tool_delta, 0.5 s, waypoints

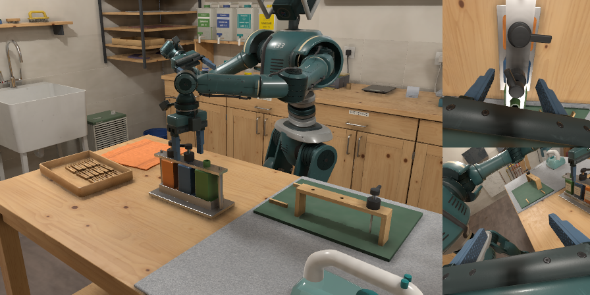R -79 249 1578, 65 32 -69, -76 22 -62, 110. L -99 416 1129, 1 100 0, 75 0 67, 74. Base. Camera 565, 0 33 94, 100 1 0

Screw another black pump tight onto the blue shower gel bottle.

R500500500 L500500500500500380500 B500500500
